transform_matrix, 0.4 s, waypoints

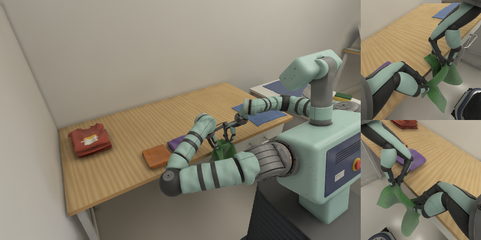R 416 105 848, -37 27 -89, 92 25 -31, 1, tips 12 31 104, 19 42 106, 4 47 103. L 415 188 849, -36 -27 -89, -92 24 30, 0, tips 15 -30 105, 18 -43 106, 4 -42 103. Base. Camera -200 691 1523, 74 -38 -55, -48 -88 -4
right matrix: -0.143 0.918 -0.370 0.416 0.931 0.251 0.265 0.105 0.336 -0.306 -0.891 0.848; gripper: 0.001; thumb: 0.012 0.031 0.104; index: 0.019 0.042 0.106; middle: 0.004 0.047 0.103
left matrix: -0.130 -0.922 -0.365 0.415 -0.932 0.239 -0.273 0.188 0.339 0.304 -0.890 0.849; gripper: 0.000; thumb: 0.015 -0.030 0.105; index: 0.018 -0.043 0.106; middle: 0.004 -0.042 0.103
base: 0.000 0.000 0.000

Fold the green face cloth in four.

right matrix: -0.114 0.891 -0.440 0.392 0.932 0.250 0.264 0.105 0.345 -0.380 -0.858 0.849; gripper: 0.000; thumb: 0.017 0.062 0.087; index: 0.014 0.017 0.091; middle: 0.004 0.042 0.100
left matrix: -0.106 -0.894 -0.435 0.391 -0.931 0.244 -0.273 0.187 0.350 0.376 -0.858 0.850; thumb: 0.018 -0.065 0.085; index: 0.015 -0.019 0.092; middle: 0.005 -0.035 0.099
